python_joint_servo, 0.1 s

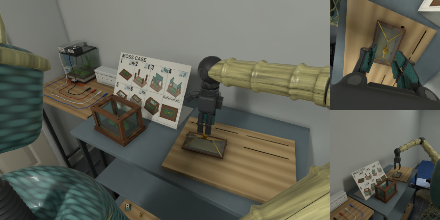R joints 139 48 52 119 -61 -77 -30, 610 -204 134, 0 1 -100, 100 -5 0, 50. Torso joints 457. Camera -18 -289 660, 75 30 -59, 34 -94 -5
arm.servo_j([2.433, 0.833, 0.907, 2.085, -1.073, -1.346, -0.516])
arm.gripper.move(0.050)
torso.move(0.457)

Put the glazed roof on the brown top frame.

arm.servo_j([2.434, 0.836, 0.899, 2.086, -1.082, -1.347, -0.519])
